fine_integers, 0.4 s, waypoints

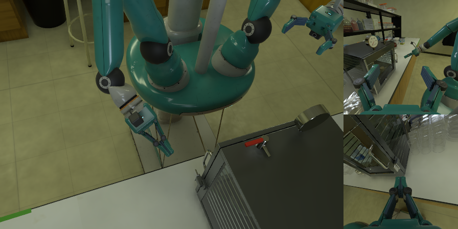R 431 -290 1053, 77 42 -47, 23 -88 -41, 0. L 323 105 1245, 37 -92 -8, -93 -37 -5, 96. Camera 723 -449 1719, -49 26 -83, 34 93 9
43081,-28982,105264,-23443,-236,-12419,0,32321,10542,124528,15390,-10906,14678,9600

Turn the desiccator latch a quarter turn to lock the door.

45154,-27569,102841,-23860,-161,-11874,37,32322,10547,124526,15378,-10909,14675,9600
